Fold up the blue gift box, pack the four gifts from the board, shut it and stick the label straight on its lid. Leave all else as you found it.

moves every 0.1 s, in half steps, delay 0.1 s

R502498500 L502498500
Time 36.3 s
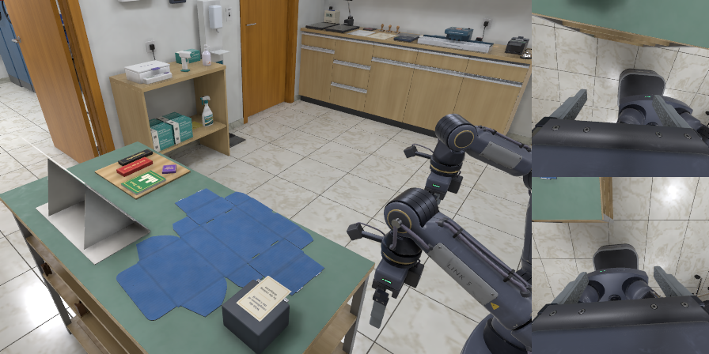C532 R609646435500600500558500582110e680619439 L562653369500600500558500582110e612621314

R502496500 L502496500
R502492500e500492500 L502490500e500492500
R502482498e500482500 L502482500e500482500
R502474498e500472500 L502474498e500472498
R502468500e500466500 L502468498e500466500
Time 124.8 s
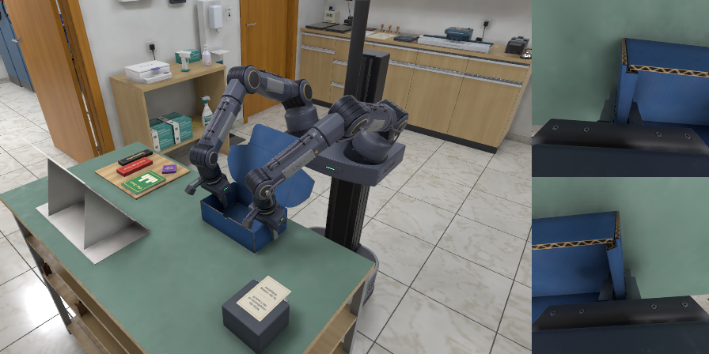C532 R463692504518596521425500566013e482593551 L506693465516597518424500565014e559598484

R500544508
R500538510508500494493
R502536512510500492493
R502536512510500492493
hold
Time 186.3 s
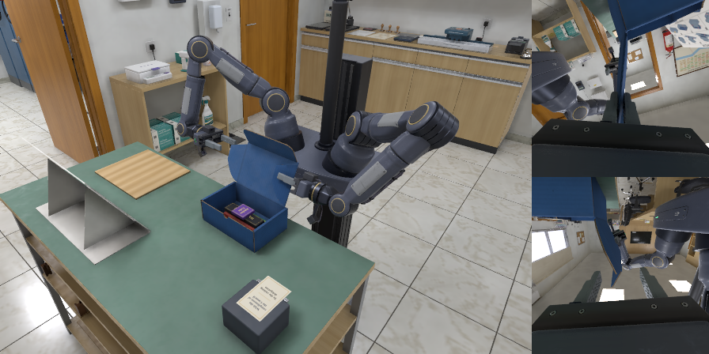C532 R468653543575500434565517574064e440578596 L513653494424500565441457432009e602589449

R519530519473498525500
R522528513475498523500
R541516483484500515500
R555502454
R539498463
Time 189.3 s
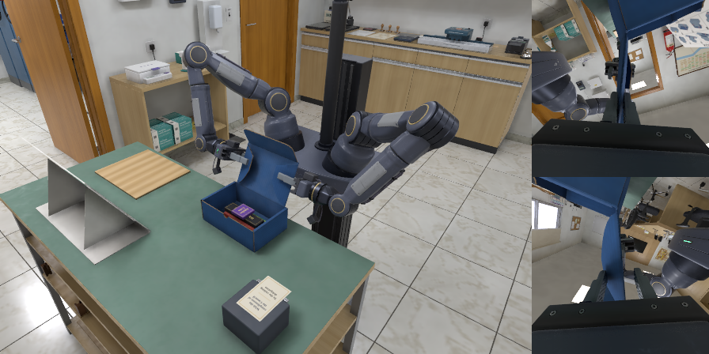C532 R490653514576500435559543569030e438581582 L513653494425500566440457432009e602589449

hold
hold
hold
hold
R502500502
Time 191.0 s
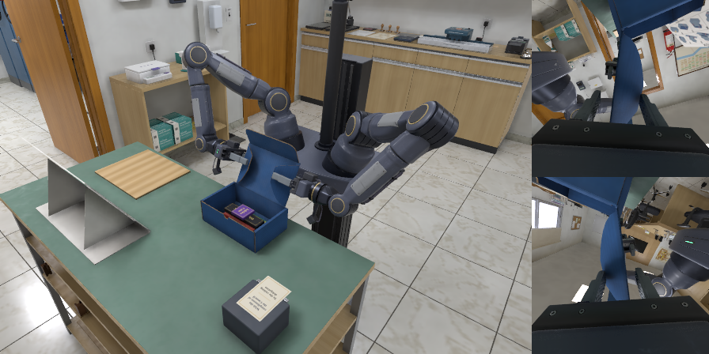C532 R490653514576499435559543568048e438581582 L512653494425500566440457432064e602589449

hold
hold
hold
R498500504 L506498498
R490500512 L514498492
R473496519 L521496475
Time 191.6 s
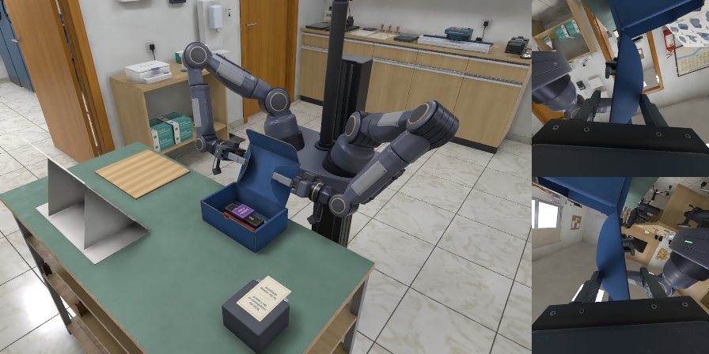C532 R489653514576499435559543568064e438581582 L513653493425500566440457432064e602589449

R451490522 L529492455
R443490530 L538492449
R447496542 L547496454
R449504546500498502500 L543494475494500506506
R439512546502498504500 L530484495483500517500
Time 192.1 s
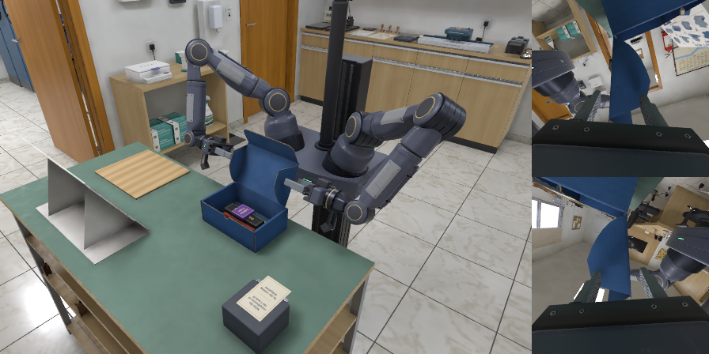C532 R475652523576500435559543568064e439579589 L524651481425500566441455433064e608585453

R445514538502494512500 L518474511475500523500
R467512523503490524500 L515470518471500525500
R484510513505486532500 L515470518471500527500
R490510510505484534500 L515472516473500527500
R492512510505484536500 L515472516473500525500
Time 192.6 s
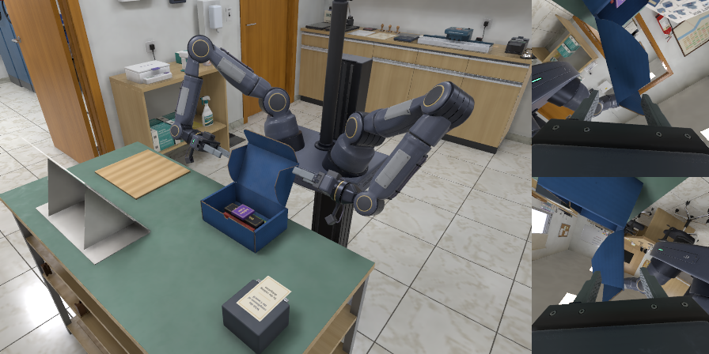C532 R466656530580520443541552575064e442575590 L528644485425500566455427448070e613579459

R492514510505486536500 L517472515471500525500
R494516510505486534500 L517470515471500525500e523480525
R496516510505484534500 L515472516473500525500
R498516508507484534500 L515472516471500525500
R500516508507486534500 L515472516471502525500
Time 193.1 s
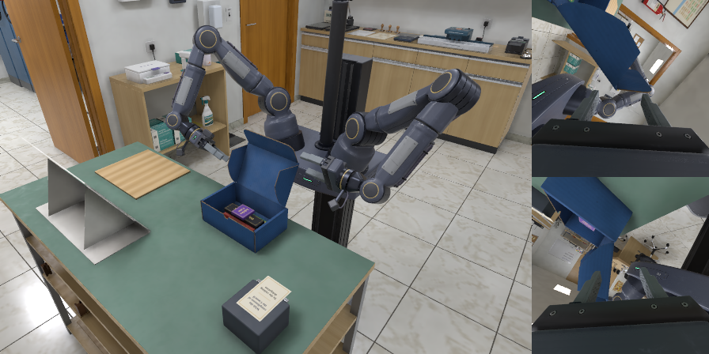C532 R464660532576547456512556582064e449567588 L532637488424500565474408471070e618573466

R500516508505486536500 L493476530479502521500
R500518508505484536500 L456488551490500510500
R500518508505484534500 L428496568
R502518508505486534500 L420500573
R502512506505488528500 L438500560
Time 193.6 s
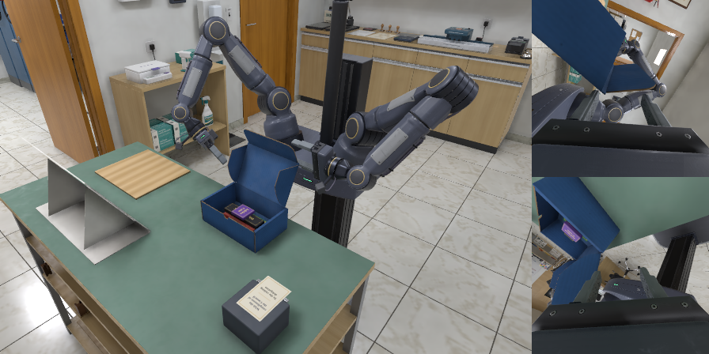C532 R464666534562572469482551584064e457559587 L519634502425500566483403480070e614574462

R500504504 L473500527
hold
hold
hold
hold
R502508504502494514500 L488506486506500494500
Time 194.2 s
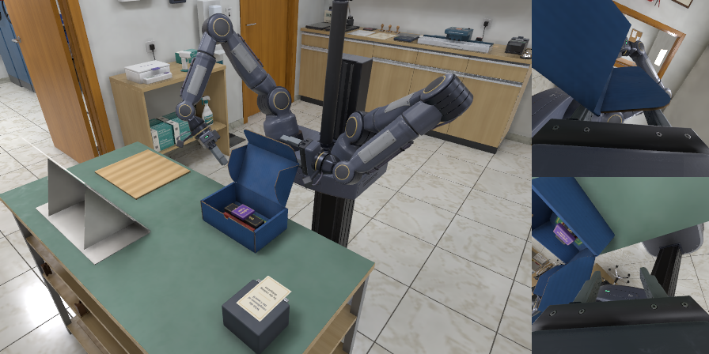C532 R464666534559576471478549584064e458558587 L515634505425500566483403480070e611576460

R502516506505488530500 L475510473512500490500
R502516506505486534500 L477508473516500487500
R502516508505484534500 L485504482516500485500
R502518510505484534500 L490502486516500485500
R500518508505486536500 L490502486518500485500
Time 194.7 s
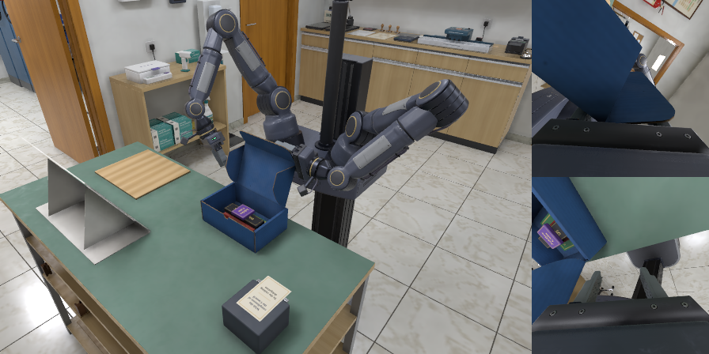C532 R464671535540590481456537582064e465554586 L510636500425500566473409469070e607578457

R500516506505486536500 L488502486518498485500
R500516508505484534500 L486504486516498485500
R500518510507484534500 L485506484518500485500
R500518508507486534500 L485506482518500485500
R502516508505486536500 L485508480516500485500
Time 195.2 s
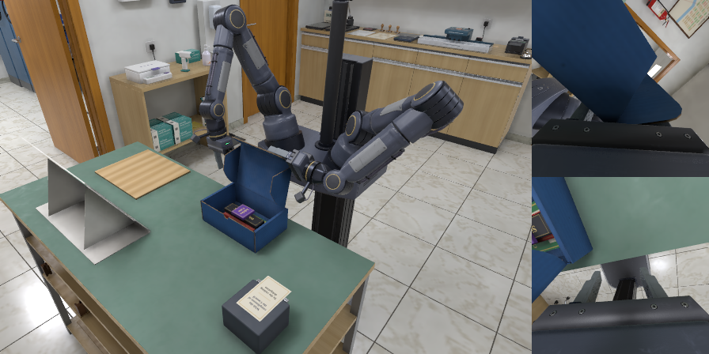C532 R464675537514598489438518576064e470551582 L507637496425500566462418456070e604579455

R502516508505486534500 L485508482516500485500
R502518508505484534500 L483510481518500485500
R508516502505486532540 L481510481518500485500
R537508473503492520540 L483512481518500485500
R568500444502496508540 L483514481518500485500
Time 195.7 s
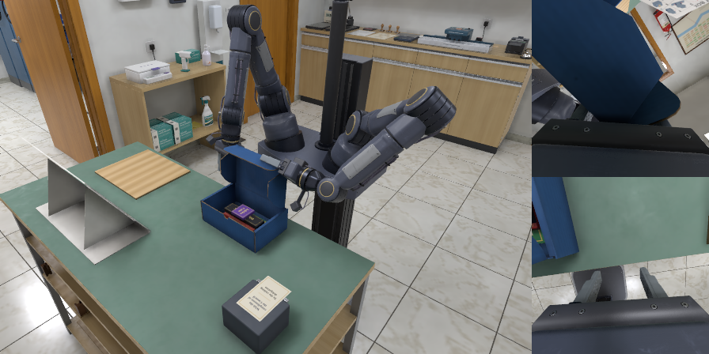C532 R465680538483598493426491567064e491548560 L502640490425500566451433444070e598582452

R584498427500500502540 L481516479517498483500
R584500427500500500500 L481514481517498483500
R580500425 L483516483517500483500
R580498423 L483518481519500483500
R580498423 L483520481519500483500
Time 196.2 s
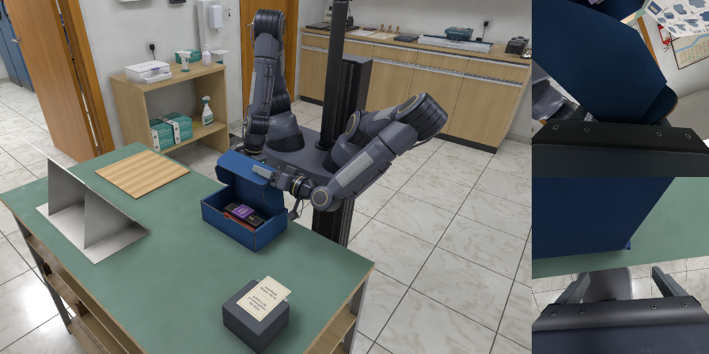C532 R487680518480598494426489566104e508551550 L497644484425500566442451434071e592586449

R572500430 L483520483519500483500
R552500446 L485522484519498481500
R529498465 L485524484521498479500
R505498480 L485526484521500479500
R494500486 L485524484521500481500
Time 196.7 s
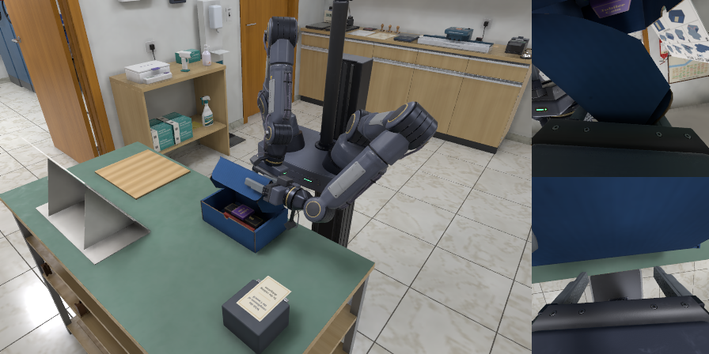C532 R501680502481598494426489566109e514554544 L492649478425500566436475427071e586590447

R490500490 L488524488521500481500
R490498492 L490526490521500481500
R492498494 L492528492521500481500
R494498494 L492526492521500481500
R496498498 L492522494519500481500
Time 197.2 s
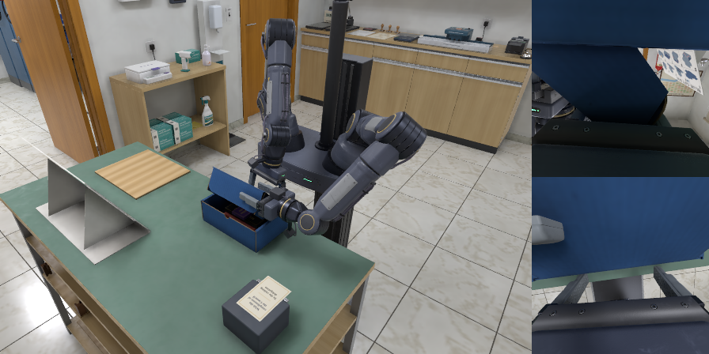C532 R499680500481598494426490566109e512555543 L488656474425499566434500425071e581596445

L492520494517500481500
L492520496517500483500
L494520496517500483500
L494522496519500483500
L494524496519500481500
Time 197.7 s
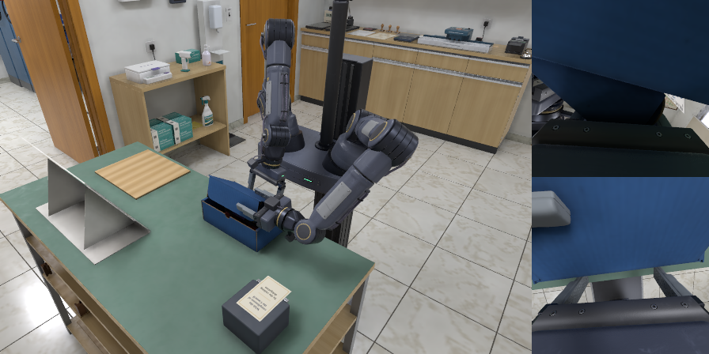C532 R498680499481598494425490565109e511555543 L486661471424500565436523426070e577600444

L494522496519500481500
L494516496516500485500
L490506490504500496500
R496500500 L486500486494502506500
L488498488484502515500
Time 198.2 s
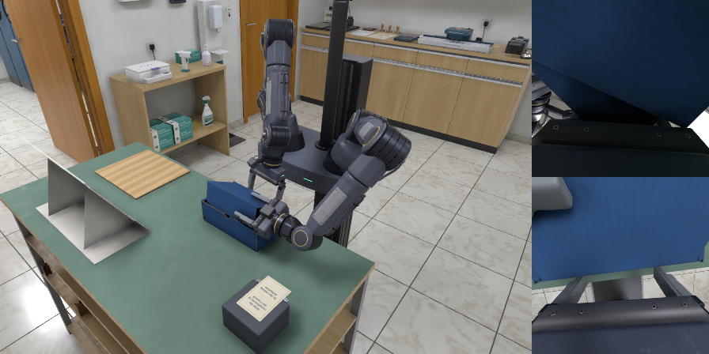C532 R498680499481598494425490566109e511555543 L484664469424501565440537429071e574602443

L492498494477500523500
L496502498473498525500
L496508498471500525500
L496516498477500521500
L498522500482500515500
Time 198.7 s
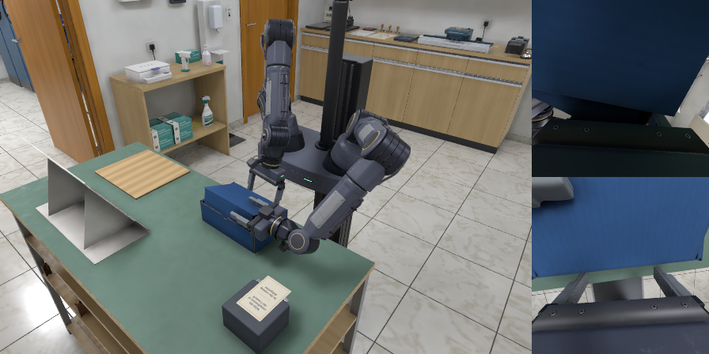C532 R498680499481598494426490566109e511555543 L482666467425500566434508425070e574606442

R504500506 L500524502490500508500
R508500512 L500522502
R510498514 L500522502
R506498510 L500526502
R504498508
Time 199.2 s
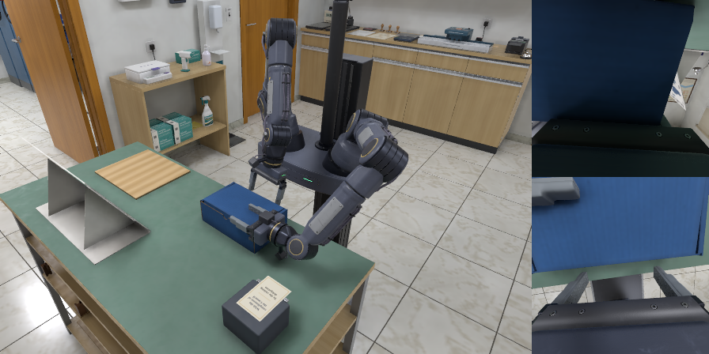C532 R499680501481598494426490566109e513555543 L482671466425501566434501425070e573609442

hold
hold
L500504504
R500496502 L500496504
R500474502 L500460502496500504500
R500448502 L502420500490500506500
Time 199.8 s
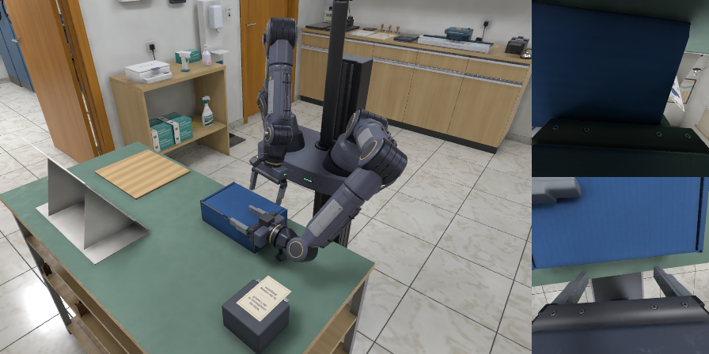C532 R500680501481598494426490566109e513554544 L482672466425501566434502425070e573610442

R500440504500496500500 L508420498466506507500
R500444504502492498460 L514444492442510508500
R500454500504488494460 L519464483432512510500
R498462496504482492460 L527474479430512510500
R496466490504480492460 L531484473430514508500
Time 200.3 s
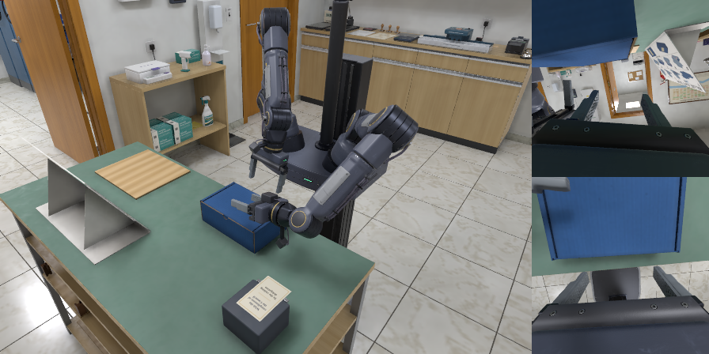C532 R500666501483598494422491562101e507548555 L485656464428521566431470434070e578589448

R496468486506478492460 L535490471430516506462
R495472480506478492460 L537496469430518506500
R495476476506480492461 L537498467432522506500
R495480474506480490500 L539500467432526504500
R493484470504478490500 L539500467434528502500
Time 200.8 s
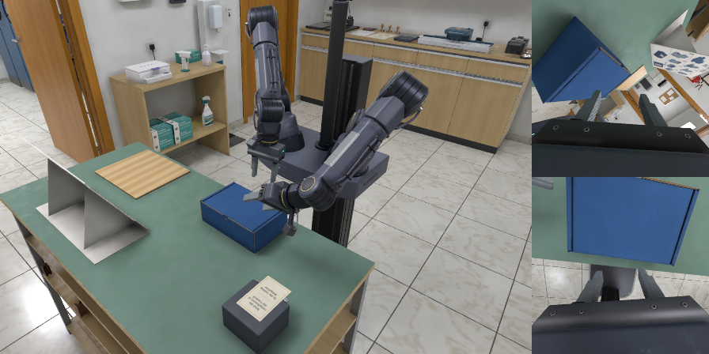C532 R499658496492600496411495545051e498548557 L494654455435555552427435478056e583572458

R493486470504478492500 L539498469436532502500
R493488472504480492500 L539498467438534502500
R495494482 L541498465438538500500
R498498496502496498500 L541500467442542496500
L543498465444544494500
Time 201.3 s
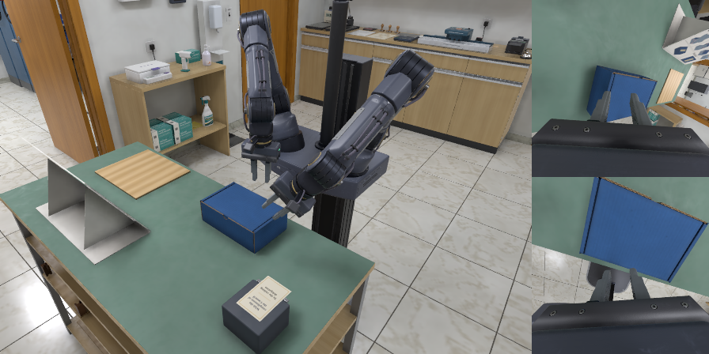C532 R497655488500600500404500529030e492551553 L506654444447581527434441546032e588561469

L543498463446546494500
L543498465450548492500
L543500465452552488500
L545500465455554483500
L547500464459554481500
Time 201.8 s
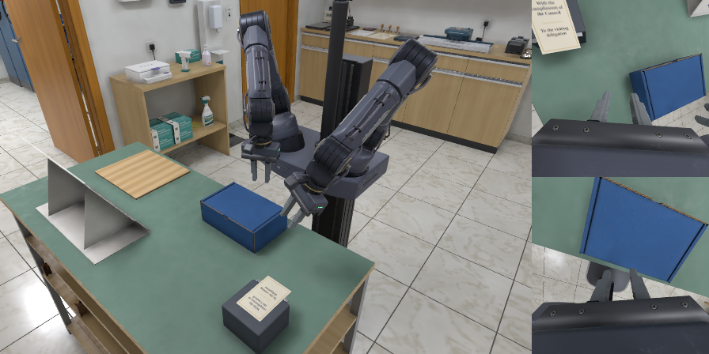C532 R497655488500600500404500528030e492551553 L516654435460592507460475588032e591558473

L547500466465556479500
L549504468469558475500
L549506470473558471500
L551506472477560467500
L551506476481558465500
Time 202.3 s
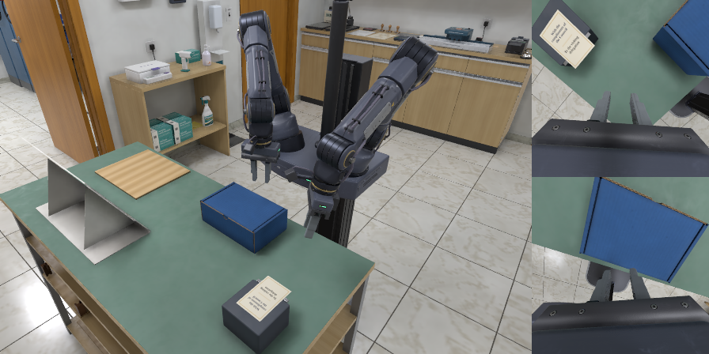C532 R497655488500600500404500528030e492551553 L531655424484598492517511598032e591557474

L551506476487558462500
L551506476491558458500
L549506476495556456500
L549506476498554452500
L549506478502552450500
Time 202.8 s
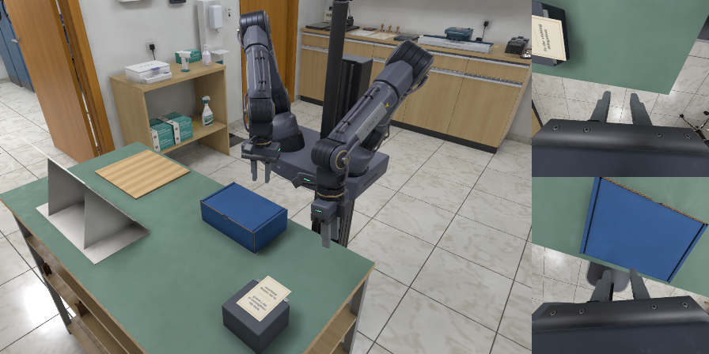C532 R497655488500600500404500528030e492551553 L545657417515598484569502572032e586560470

L547506478506548450500
L549506478508546448500
L547506478512542446500
L545506479514540444500
L545506479518538441500e457542469
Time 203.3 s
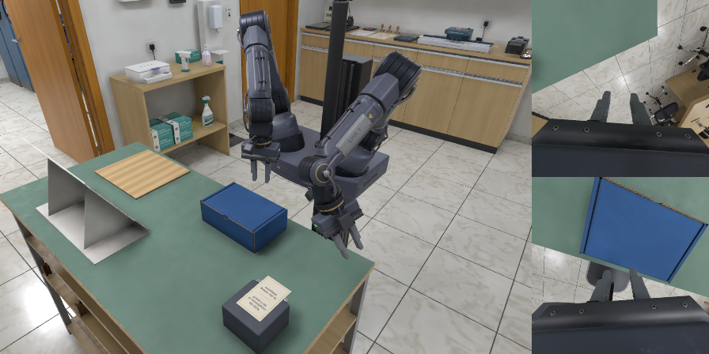C532 R497655488500600500404500528030e492551553 L558659411551583478583458536032e576566464

L547506478520534439500
L547506478522528437500
L545504481522524437500
L547506478524520437500
L545504479524516439500
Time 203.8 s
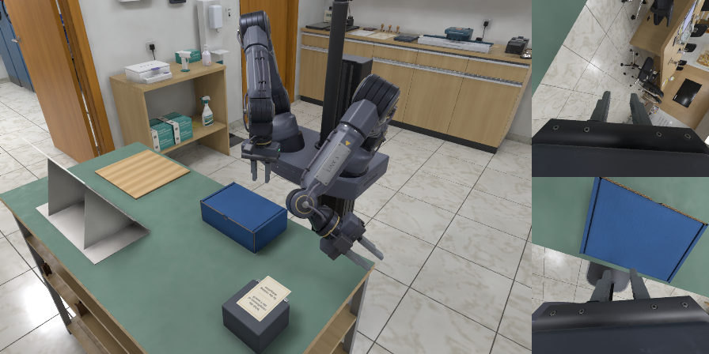C532 R497655488500600500404500528030e492552553 L569661405581553473556417504032e566577458

L528502489515508462500
L508500500504504488500
hold
hold
L500498502 B500500499
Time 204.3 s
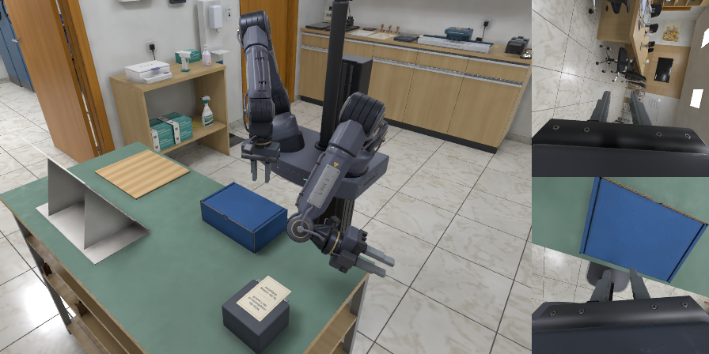C532 R497655489500600500404500528030e492552553 L575662402591531471529405490032e560585454

B501498491
B502495477
B503491462
B504488449
B504485438
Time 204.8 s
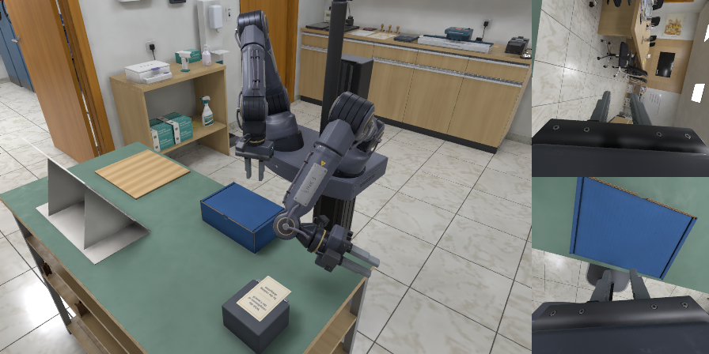C532 R488655495500600500407500536030e487552562 L559662401588531464529405488032e544585456

B504485433
B505484430
B505485434
B504486441
B503489453
